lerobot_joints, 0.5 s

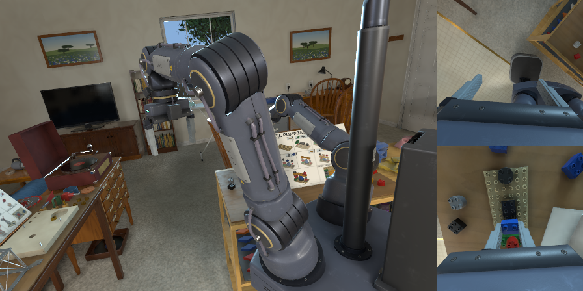R joints 5 62 -15 56 -7 59 12, 625 -316 83, 0 0 -100, -34 -94 -1, 30. L joints -1 -3 9 88 -19 98 8, 352 272 463, 0 0 -100, 0 -100 0, 110. Torso joints 577. Base. Camera -222 552 661, 75 -57 -33, -63 -77 -11
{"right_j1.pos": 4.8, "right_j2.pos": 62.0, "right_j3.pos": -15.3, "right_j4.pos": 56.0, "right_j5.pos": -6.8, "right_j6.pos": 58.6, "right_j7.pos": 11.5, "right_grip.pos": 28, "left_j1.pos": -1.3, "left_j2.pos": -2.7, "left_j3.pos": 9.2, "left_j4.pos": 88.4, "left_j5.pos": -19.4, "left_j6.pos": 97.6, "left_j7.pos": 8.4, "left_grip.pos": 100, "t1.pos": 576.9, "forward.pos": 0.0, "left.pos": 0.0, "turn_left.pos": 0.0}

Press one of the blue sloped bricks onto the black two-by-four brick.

{"right_j1.pos": 5.7, "right_j2.pos": 64.5, "right_j3.pos": -15.1, "right_j4.pos": 55.4, "right_j5.pos": -6.8, "right_j6.pos": 56.7, "right_j7.pos": 11.0, "right_grip.pos": 0, "left_j1.pos": -1.3, "left_j2.pos": -2.7, "left_j3.pos": 9.2, "left_j4.pos": 88.4, "left_j5.pos": -19.4, "left_j6.pos": 97.6, "left_j7.pos": 8.4, "left_grip.pos": 100, "t1.pos": 577.0, "forward.pos": 0.0, "left.pos": 0.0, "turn_left.pos": 0.0}
